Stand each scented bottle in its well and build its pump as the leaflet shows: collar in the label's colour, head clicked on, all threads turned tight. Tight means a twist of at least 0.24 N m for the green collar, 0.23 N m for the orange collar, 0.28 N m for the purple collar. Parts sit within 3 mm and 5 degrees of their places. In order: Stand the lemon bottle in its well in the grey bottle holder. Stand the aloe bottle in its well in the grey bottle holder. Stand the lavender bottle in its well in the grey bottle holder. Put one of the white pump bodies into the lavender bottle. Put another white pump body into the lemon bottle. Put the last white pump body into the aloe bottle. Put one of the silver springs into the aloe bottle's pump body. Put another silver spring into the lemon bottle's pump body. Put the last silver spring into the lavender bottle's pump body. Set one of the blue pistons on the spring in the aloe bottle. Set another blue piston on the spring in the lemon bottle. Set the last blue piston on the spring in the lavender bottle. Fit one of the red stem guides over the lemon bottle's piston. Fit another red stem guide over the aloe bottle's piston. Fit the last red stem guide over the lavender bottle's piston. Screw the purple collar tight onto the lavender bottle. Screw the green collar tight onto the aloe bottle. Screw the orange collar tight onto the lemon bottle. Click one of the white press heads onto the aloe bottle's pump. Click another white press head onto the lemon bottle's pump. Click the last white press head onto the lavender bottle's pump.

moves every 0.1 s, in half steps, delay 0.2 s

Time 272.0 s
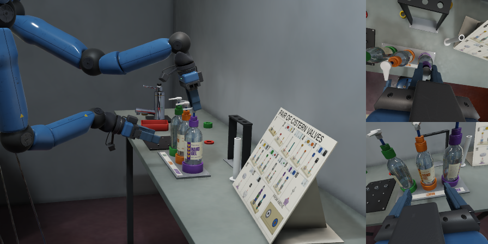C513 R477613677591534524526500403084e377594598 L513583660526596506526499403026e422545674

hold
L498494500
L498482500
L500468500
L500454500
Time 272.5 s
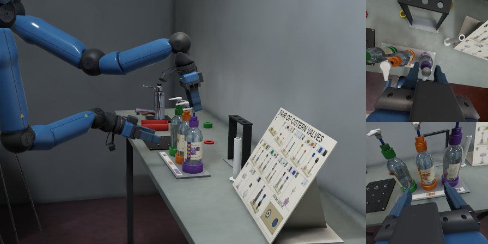C513 R477613677591534524526500403084e377594598 L513582660526596506526499403040e422545674

L500446500
L500452500
L498468500
L498486500
L500494500
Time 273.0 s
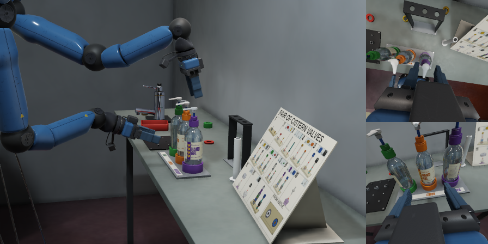C513 R477613677591534524526500403084e377594598 L513570660526596506526499403040e424540673

hold
hold
hold
hold
hold
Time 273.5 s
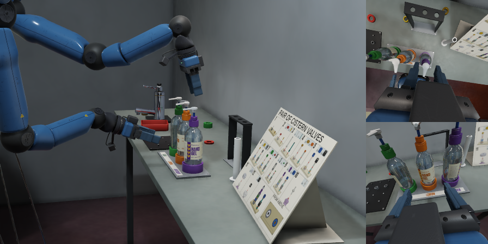C513 R477613677591534524526500403084e377594598 L513570660526596506526499403040e424540673

hold
hold
hold
hold
hold
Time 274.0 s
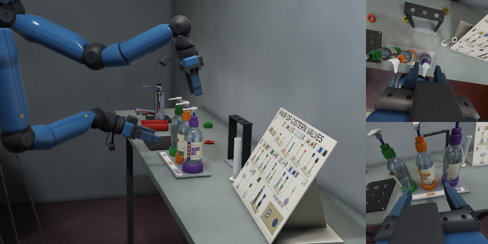C513 R477613677591534524526500403084e377594598 L513570660526596506526499403040e424540673

hold
hold
hold
hold
hold
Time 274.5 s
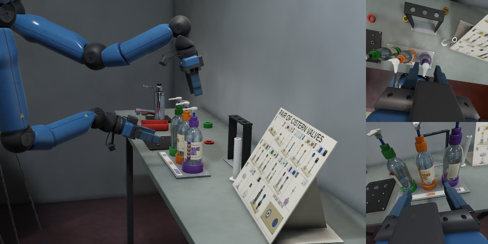C513 R477613677591534524526500403084e377594598 L513570660526596506526499403040e424540673

hold
hold
hold
hold
hold
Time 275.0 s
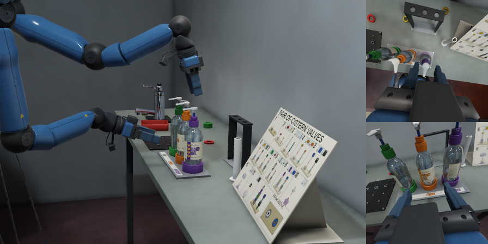C513 R477613677591534524526500403084e377594598 L513570660526596506526499403040e424540673

done
